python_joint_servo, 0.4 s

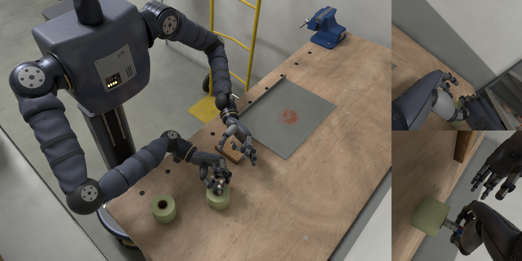R joints 60 16 -101 106 -23 -80 15, 547 23 93, 88 -41 -24, 41 91 -3, 0, tips 18 35 106, 19 54 108, 6 45 63, -10 42 56, -22 42 51. L joints 2 51 -33 118 -23 -9 152, 497 127 127, 32 -94 -14, -94 -33 0, 37, tips 19 -7 125, 21 -85 125, 6 -34 78, -14 -121 116, -31 -112 97. Torso joints 766. Camera 823 -350 933, -46 44 -77, 71 70 -2
right.servo_j([1.045, 0.281, -1.769, 1.841, -0.396, -1.404, 0.262])
right.gripper.move(0.000)
right.move_thumb(0.018, 0.035, 0.106)
right.move_index(0.019, 0.054, 0.108)
right.move_middle(0.006, 0.045, 0.063)
right.move_ring(-0.010, 0.042, 0.056)
right.move_little(-0.022, 0.042, 0.051)
left.servo_j([0.042, 0.887, -0.581, 2.058, -0.410, -0.163, 2.646])
left.gripper.move(0.037)
left.move_thumb(0.019, -0.007, 0.125)
left.move_index(0.021, -0.085, 0.125)
left.move_middle(0.006, -0.034, 0.078)
left.move_ring(-0.014, -0.121, 0.116)
left.move_little(-0.031, -0.112, 0.097)
torso.move(0.766)

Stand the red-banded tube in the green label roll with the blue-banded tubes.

right.servo_j([1.047, 0.281, -1.766, 1.845, -0.392, -1.406, 0.258])
right.gripper.move(0.005)
right.move_thumb(0.018, 0.031, 0.107)
right.move_index(0.019, 0.058, 0.108)
right.move_ring(-0.011, 0.042, 0.056)
right.move_little(-0.022, 0.041, 0.051)
left.move_index(0.021, -0.086, 0.125)
left.move_middle(0.006, -0.033, 0.078)
